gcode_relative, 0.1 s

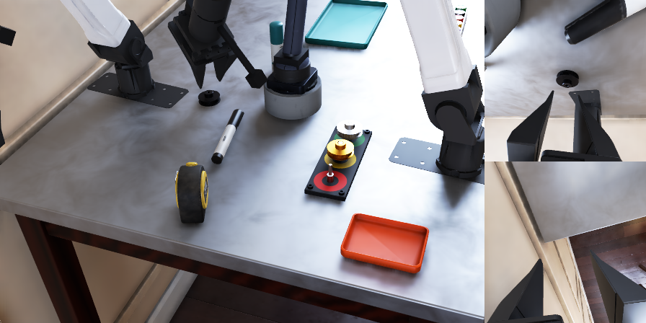R 399 -300 969, -5 -3 -100, -2 100 -3, 75. L 48 -138 899, -26 -45 -85, 87 -50 0, 36. Camera 814 394 1423, -67 -42 -61, -48 88 -8

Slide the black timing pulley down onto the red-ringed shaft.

T2 G91 G1 X0.0 Y0.0 Z0.0 A0.0 B0.0 C0.0 S32.1
